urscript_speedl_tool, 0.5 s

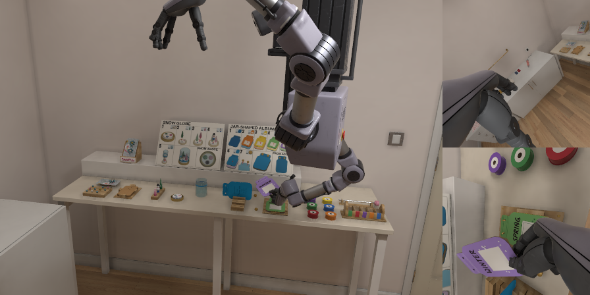R 294 823 1873, -61 15 78, 47 86 20, 0, tips 15 42 124, 21 53 125, 5 52 125, -12 42 56, -28 40 52. L -98 29 983, 0 100 0, 93 0 -37, 96, tips 15 12 123, 26 -105 124, 5 -106 125, -16 -106 122, -40 -102 103. Base. Camera 1783, 1 29 96, 100 -2 0

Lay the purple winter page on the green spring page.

speedl(in_tool([-0.029, 0.031, -0.036, -0.21, 0.31, 0.60]), a=5) # right
rq_move(255) # right
set_thumb([0.000, 0.000, 0.000]) # right
set_index([0.000, 0.000, 0.000]) # right
set_middle([0.000, 0.000, 0.000]) # right
set_ring([0.000, 0.000, 0.000]) # right
set_little([0.000, 0.000, 0.000]) # right
speedl(in_tool([0.000, 0.000, 0.000, 0.00, 0.00, 0.00]), a=5) # left
rq_move(0) # left
set_thumb([0.000, 0.000, 0.000]) # left
set_index([0.000, 0.000, 0.000]) # left
set_middle([0.000, 0.000, 0.000]) # left
set_ring([0.000, 0.000, 0.000]) # left
set_little([0.000, 0.000, 0.000]) # left
set_base([0.000, 0.000, 0.000])
